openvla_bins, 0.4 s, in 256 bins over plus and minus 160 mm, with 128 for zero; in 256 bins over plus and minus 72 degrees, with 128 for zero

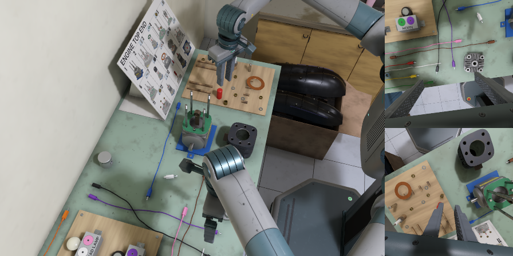R 113 -172 1263, -1 58 82, -78 51 -36, 28. L 62 225 935, 0 58 82, 29 -78 55, 128. Base. Camera 1924, 0 -58 -82

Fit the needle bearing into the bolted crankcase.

136 160 192 128 140 146 55 128 128 128 128 128 128 255 128 128 128
